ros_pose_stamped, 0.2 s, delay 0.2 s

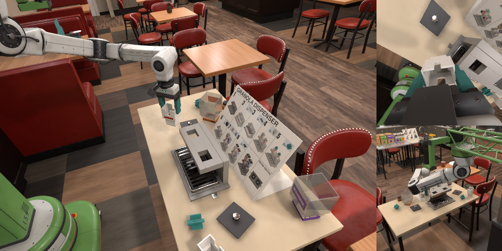R 806 8 982, 1 0 -100, 71 -71 0, 69. Base. Camera 678 -813 1549, 18 75 -63, 95 -31 -9
pose: {position: {x: 0.8059, y: 0.0079, z: 0.9819}, orientation: {x: -0.924, y: -0.383, z: -0.003, w: 0.001}}
gripper: {position: 0.0692}
base: {forward: 0.0000, left: 0.0000, turn_left: 0.000}

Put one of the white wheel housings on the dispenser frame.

pose: {position: {x: 0.8450, y: -0.0718, z: 1.0227}, orientation: {x: -0.989, y: -0.145, z: -0.002, w: 0.001}}
gripper: {position: 0.0595}
